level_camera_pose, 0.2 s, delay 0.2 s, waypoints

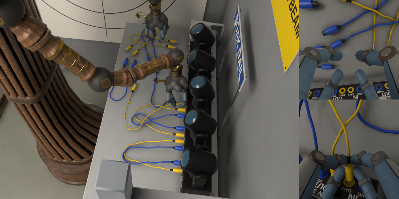R 171 1321 887, 9 93 -36, 80 15 59, 19, tips 0 -18 177, 17 -1 177, 3 20 177, -22 -1 177. L 66 1233 1308, 9 100 -3, -48 7 88, 43, tips 0 32 179, 31 0 178, 0 -31 178, -31 0 179. Base. Camera 1391, 1 82 57, 100 -2 0
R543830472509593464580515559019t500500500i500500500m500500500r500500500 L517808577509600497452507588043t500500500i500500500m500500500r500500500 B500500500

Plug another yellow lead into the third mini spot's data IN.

R544830471517591463579510560001t502530479i458497466m494462471r540504470 L517808577509600497452507587043r499500500
